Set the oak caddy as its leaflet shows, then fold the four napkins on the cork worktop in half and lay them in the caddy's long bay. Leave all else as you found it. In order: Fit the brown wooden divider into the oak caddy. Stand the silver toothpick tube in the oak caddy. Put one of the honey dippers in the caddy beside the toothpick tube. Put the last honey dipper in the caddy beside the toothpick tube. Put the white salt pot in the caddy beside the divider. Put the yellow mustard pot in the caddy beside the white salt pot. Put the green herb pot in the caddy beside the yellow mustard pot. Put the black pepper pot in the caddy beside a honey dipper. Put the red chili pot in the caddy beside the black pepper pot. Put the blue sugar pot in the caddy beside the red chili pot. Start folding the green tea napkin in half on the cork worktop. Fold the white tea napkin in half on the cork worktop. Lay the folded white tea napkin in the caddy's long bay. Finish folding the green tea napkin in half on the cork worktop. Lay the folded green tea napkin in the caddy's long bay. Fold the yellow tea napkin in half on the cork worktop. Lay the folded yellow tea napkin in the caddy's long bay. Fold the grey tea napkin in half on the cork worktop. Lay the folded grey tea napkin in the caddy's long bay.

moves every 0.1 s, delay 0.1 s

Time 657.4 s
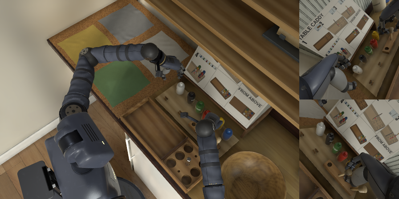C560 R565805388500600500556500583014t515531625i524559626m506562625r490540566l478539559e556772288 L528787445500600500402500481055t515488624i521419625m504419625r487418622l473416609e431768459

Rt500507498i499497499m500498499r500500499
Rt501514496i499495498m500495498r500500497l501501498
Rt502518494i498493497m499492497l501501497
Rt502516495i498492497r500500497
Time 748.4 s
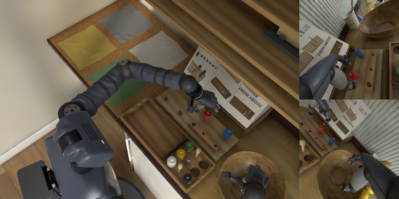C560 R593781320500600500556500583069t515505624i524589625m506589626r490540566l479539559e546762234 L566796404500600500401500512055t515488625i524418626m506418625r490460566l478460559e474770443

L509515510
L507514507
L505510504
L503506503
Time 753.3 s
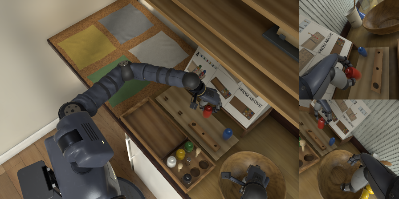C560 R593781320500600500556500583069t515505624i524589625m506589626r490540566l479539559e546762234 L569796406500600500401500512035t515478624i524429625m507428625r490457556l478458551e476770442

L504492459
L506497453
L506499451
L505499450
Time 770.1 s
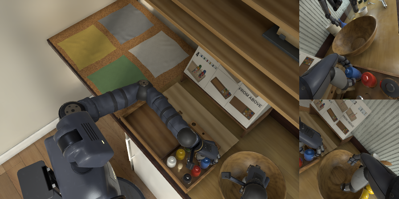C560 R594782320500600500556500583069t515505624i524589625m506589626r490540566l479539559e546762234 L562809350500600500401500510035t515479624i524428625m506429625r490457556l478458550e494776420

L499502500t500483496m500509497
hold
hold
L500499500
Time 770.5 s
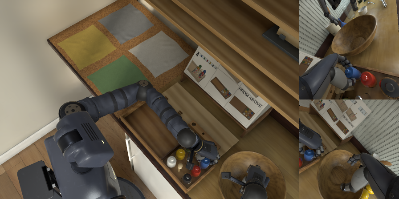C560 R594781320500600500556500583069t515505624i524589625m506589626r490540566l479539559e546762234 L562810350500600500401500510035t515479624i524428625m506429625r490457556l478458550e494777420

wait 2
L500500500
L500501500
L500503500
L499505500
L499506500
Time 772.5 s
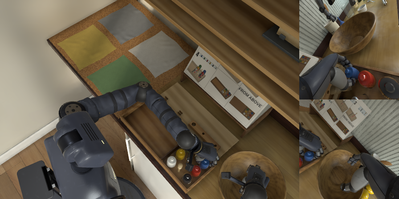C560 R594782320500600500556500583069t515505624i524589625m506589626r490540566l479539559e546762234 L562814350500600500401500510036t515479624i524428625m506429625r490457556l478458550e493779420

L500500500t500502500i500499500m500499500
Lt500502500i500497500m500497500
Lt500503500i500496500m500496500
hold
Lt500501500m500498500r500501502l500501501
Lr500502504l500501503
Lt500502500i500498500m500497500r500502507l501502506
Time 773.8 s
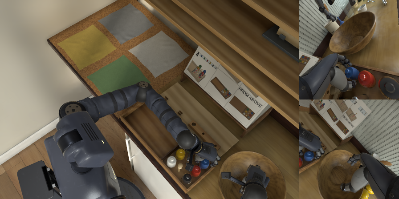C560 R594781320500600500556500583069t515505624i524589625m506589626r490540566l479539559e546762234 L562814350500600500401500510048t515485624i524422625m506421625r490459563l478460557e493779420

L500493500
L499489500
L499485500r500501501l501501501
L500480500
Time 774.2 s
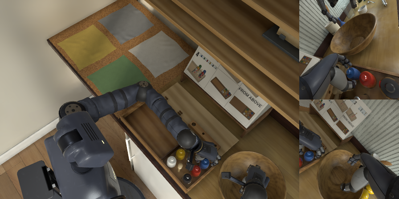C560 R594781320500600500556500583069t515505624i524589625m506589626r490540566l479539559e546762234 L562811350500600500401500510048t515485624i524422625m506421625r490459565l478460559e494777420

L500476500
L500475500
L499476500e504483499
L500479501
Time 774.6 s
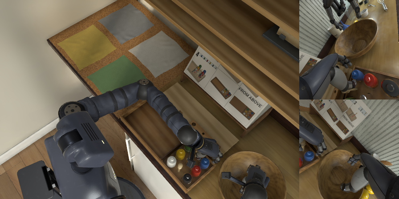C560 R594782320500600500556500583069t515505624i524589625m506589626r490540566l479539559e546762234 L562802350500600500401500510048t515485624i524422625m506421625r490460566l479461560e495773419

L500485501
L500492500
hold
hold
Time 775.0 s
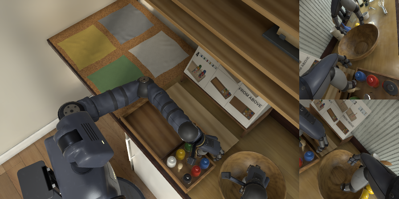C560 R594781320500600500556500583069t515505624i524589625m506589626r490540566l479539559e546762234 L562796350500600500401500510048t515485624i524422625m506421625r490460566l479461560e496768419

hold
R498500501 L498499503500499500500
R495500502500501500500t500501500i500499500 L496498506500498500500
R491500504500502500500m500499500 L493496511500497500500
R488500505500503500500m500500499 L490494516500495500500
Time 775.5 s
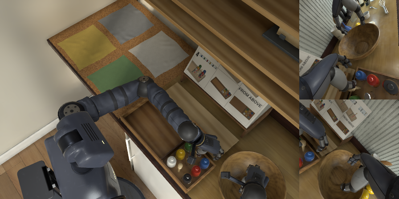C560 R592782321500600500557500582069t515505624i524589625m506589626r490540566l479539559e546762234 L561795352500600500400500508048t515485624i524422625m506421625r490460566l479461560e495768421

R485501506500504500500t501506500i500497500m500497499 L488492520500493500500
R483501507500505500500t500503500i500497500m500497500 L487492522500492500500
R483500507500505500500t500504500 L486492523500492500500
R483500507500505500500t500509500i500495500m500495500r500500498l500500498 L485491523500492500500
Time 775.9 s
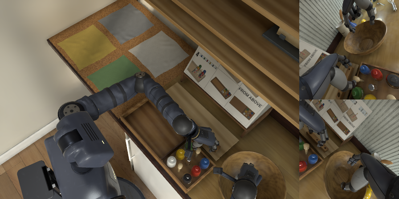C560 R586782324500600500562500579062t515509624i524586625m506586625r490540566l479539559e546762234 L556792360500600499400500498048t515485624i524422625m506421625r490460566l479461560e490768428

R483501508500504500500t500502500i500499500m500499500r501500500l500500501 L485491524500492500500
R482501508500504500500t500507500i500496500m500496500r500500499l500500499 L486492524501492501500i500499500
R482500508500505500500t500497500i500499500m500499500r500500501l500500501 L486492523501492501500e487493516
R483500507500505500500t500499500i500498500m500497500 L486492523500492500500
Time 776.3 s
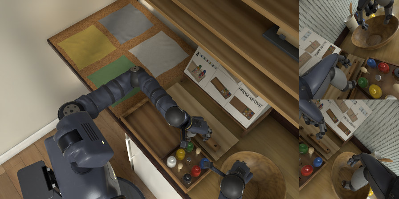C560 R578782327500600500567500574053t515515624i524582625m506583625r490540565l479539559e546762235 L550788371500600500401500486049t515485624i524421625m506421625r490460566l479461560e485766434

R483501507500504500500i500499500 L486492523500493500500
R483501508500504500500i500499500m501500500 L486491523500493501500
R485501507499504500500t500505500i500498500m500498500 L487492521500493501500
R487500505500504501500t500501500 L489494518500494500500
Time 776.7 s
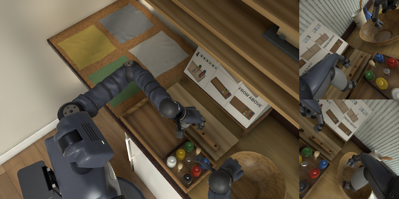C560 R572783329501600500571499570053t515513624i524581625m506581625r490540566l478539559e547762236 L545785379500600500403500476049t515485624i524421625m506421625r490460566l479461560e480764439

R490500504t500505500i500497500m500497500 L493496512501495500500
R494500503500501500500t500499500i500499500m500499500 L496497507
L498498503
hold
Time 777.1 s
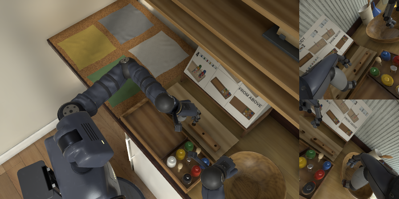C560 R568783331500600500574500567047t515516624i524579625m506579625r490540566l478539559e548761238 L541783385500600500405500469049t515485624i524421625m506421625r490460566l479461560e477764442

L500500500
hold
hold
B494500495
B483500485
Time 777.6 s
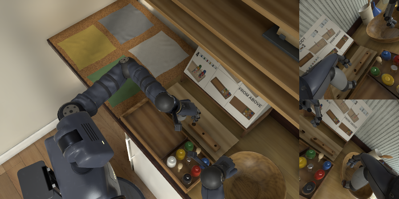C560 R568783331500600500574500567049t515515624i524579625m506579625r490540566l478539559e548761238 L541783385500600500405500469049t515485624i524421625m506421625r490460566l479461560e476764442

B470501474
R495497495 B460501465
B451502458
L498499498 B443503451
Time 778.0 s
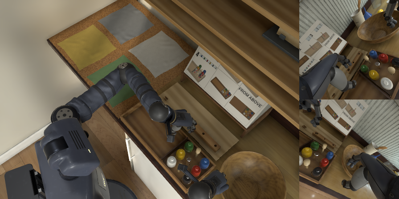C560 R553783311500600500580500560049t515515624i524579625m506579625r490540566l478539559e524761220 L532783367500600500402500479049t515485624i524421625m506421625r490460566l479461560e473764430

R499500500500501500500 B437503446
B435503446
B435503445
B437503446
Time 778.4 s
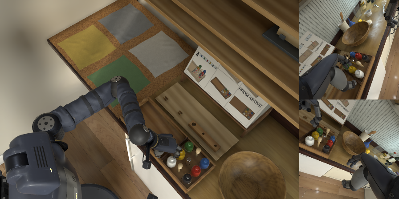C560 R524783281500600500589500545049t515515624i524579625m506579625r490540566l478539559e481761197 L513783340500600500400500496049t515485624i524421625m506421625r490460566l479461560e466764412

B441503450
L501500501 B448502457
B458502465
L502501502 B468501473
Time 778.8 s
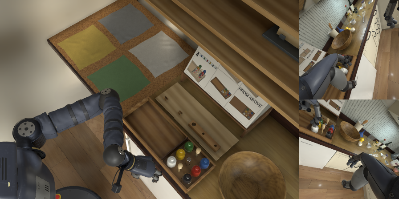C560 R499782262500600500594500534049t515515624i524579625m506579625r490540566l478539559e450761185 L495783323501600501400501508049t515485624i524421625m506421625r490460566l479461560e459764401

R504501502 B479501483
R504501503 L503502502
B499500503
B501500511
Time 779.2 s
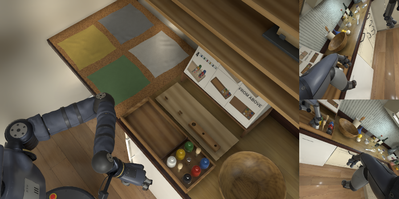C560 R491782258500600500595500530049t515515624i524579625m506579625r490540566l478539559e435761181 L489783318501600500401501512049t515485624i524421625m506421625r490460566l479461560e454764396

R501501500 B501500518
B500500526
R498499501500499500500 L498499501 B500500533
L499499502499499500500 B500500540
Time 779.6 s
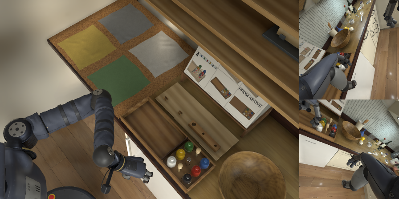C560 R493783265500600500593500536049t515515624i524579625m506579625r490540566l478539559e441761185 L488783325500600500400500506049t515485624i524421625m506421625r490460566l479461560e450764400

L501500502 B500500547
B500500553
B500500559
R499499501 B500500565
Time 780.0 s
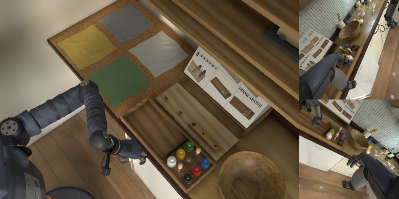C560 R498783288500600500586500551049t515515624i524579625m506579625r490540566l478539559e461761200 L482783346500600500401500488049t515485624i524421625m506421625r490460566l479461560e430764414

L499500501 B500500570
B500500573
R500500501 B500500577
B500500580
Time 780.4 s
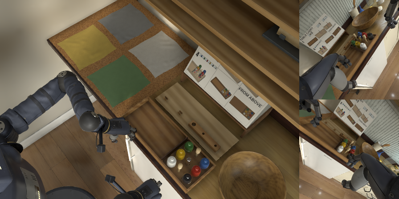C560 R498783317500600500573500569049t515515624i524579625m506579625r490540566l478539559e481761224 L470783371500600500406500467049t515485624i524421625m506421625r490460566l479461560e404764426

B500500582
B500500584
B500500585
B500500585
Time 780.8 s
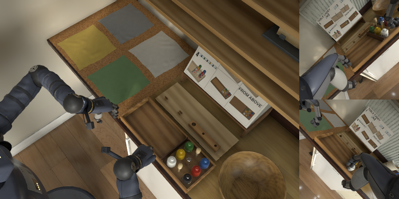C560 R490783350500600500553500585049t515515624i524579625m506579625r490540566l478539559e496761255 L449783395500600500417500444049t515485624i524421625m506421625r490460566l479461560e372764432

B500501584
B500501583
B500501581
B500501578
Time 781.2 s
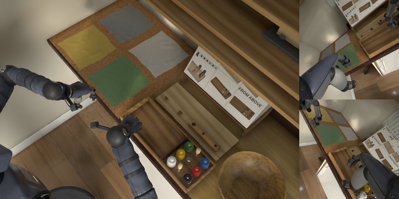C560 R474783379500600500531500595049t515515624i524579625m506579625r490540566l478539559e504761289 L424783413501600500433500426049t515485624i524421625m506421625r490460566l479461560e340764429

B500501575
B499501571
B499501566
B500501561
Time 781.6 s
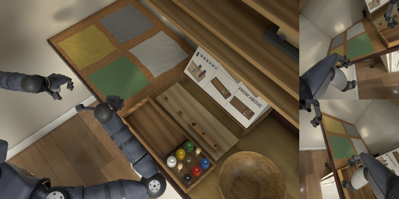C560 R455783401500600500510500600049t515515624i524579625m506579625r490540566l478539559e503761319 L399783423501600500451500413049t515485624i524421625m506421625r490460566l479461560e313764421

B500501556
B500501549
B500501542
R501500499 L501499499 B500501535
